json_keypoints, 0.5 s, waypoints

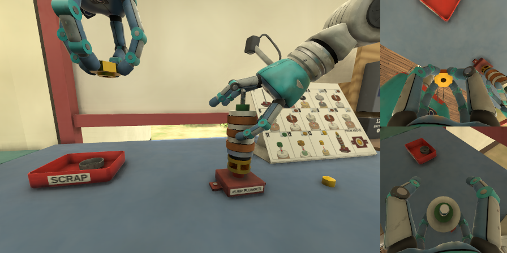R 454 -41 150, 27 70 -66, 50 -69 -53, 95, tips 0 -62 123, 61 0 124, 0 47 126, -47 0 126. L 336 148 228, 0 1 -100, 99 12 0, 27, tips 0 18 122, 18 0 122, 0 -23 122, -22 0 122. Base. Head 8 10. Camera 170 13 178, 98 14 -17, 14 -99 0
{"right": {"points": [421.6, -125.3, 228.7, 425.5, -1.4, 180.3, 483.5, -80.3, 119.8], "thumb": [0.0, -61.5, 123.3], "index": [61.5, 0.0, 123.6], "middle": [0.0, 46.9, 125.6], "ring": [-47.2, 0.0, 125.7]}, "left": {"points": [336.2, 147.5, 348.0, 359.5, 151.1, 228.0, 312.8, 145.4, 228.0], "thumb": [0.0, 17.5, 121.9], "index": [18.0, 0.0, 122.1], "middle": [0.0, -22.9, 122.3], "ring": [-22.5, 0.0, 122.5]}, "base": [0.0, 0.0, 0.000], "head": [0.140, 0.167]}

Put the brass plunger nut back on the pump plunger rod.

{"right": {"points": [421.4, -125.4, 230.2, 424.8, -0.7, 182.4, 483.9, -80.9, 120.9], "thumb": [0.0, -55.7, 123.3], "index": [55.6, 0.0, 123.6], "middle": [0.0, 54.3, 123.4], "ring": [-54.2, 0.0, 123.4]}, "left": {"points": [334.8, 148.5, 358.7, 351.2, 152.7, 238.8, 319.8, 146.0, 238.5], "thumb": [0.0, -0.5, 111.9], "index": [-9.5, 2.0, 105.0], "middle": [2.0, 7.1, 104.3], "ring": [7.5, 2.0, 104.5]}}
